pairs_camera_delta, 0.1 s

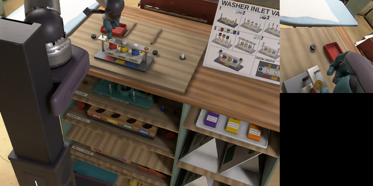R -139 -255 1514, -3 73 68, -20 -67 71, 15, tips 17 26 107, 17 68 107, 6 43 74, -10 41 66, -22 40 59. Base. Camera 1856, 3 -73 -68

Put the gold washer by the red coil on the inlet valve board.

position x=+0 y=+5 z=+5 grip=+1 thumb thumb_x=+0 thumb_y=+1 thumb_z=+0 index index_x=+0 index_y=+0 index_z=+0 middle middle_x=+0 middle_y=+0 middle_z=+0 ring ring_x=+0 ring_y=+0 ring_z=+0 little little_x=+0 little_y=+0 little_z=+0 | base forward=+0 left=+0 turn_left=+0.0
